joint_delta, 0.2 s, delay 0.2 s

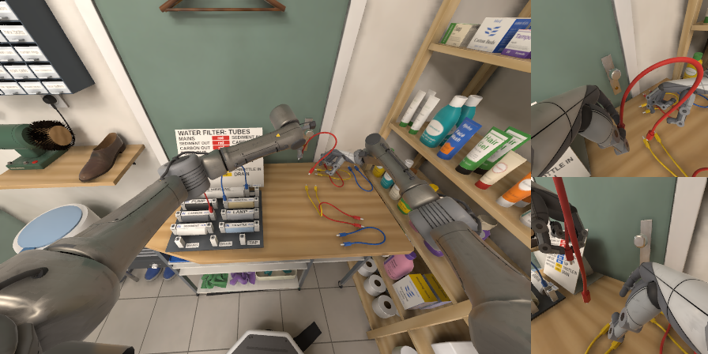R joints 51 36 -27 53 99 -62 -14, 791 -228 986, -19 63 -75, 90 42 12, 20, tips 16 25 122, 17 76 124, 7 47 80, -11 43 71. L joints 71 16 -57 74 45 -68 70, 772 -111 1081, -9 -32 -94, -99 8 7, 1, tips 18 -38 122, 19 -62 123, 7 -48 68, -11 -47 60. Torso joints 831. Base. Head 3 43. Camera 141 3 1535, 72 5 -69, 6 -100 0

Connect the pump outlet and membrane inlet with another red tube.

R519472510493526426396501t500500500i500500500m500500500r500500500 L500500500501500499501499t503473488i505524484m500500500r500501500 B500500500
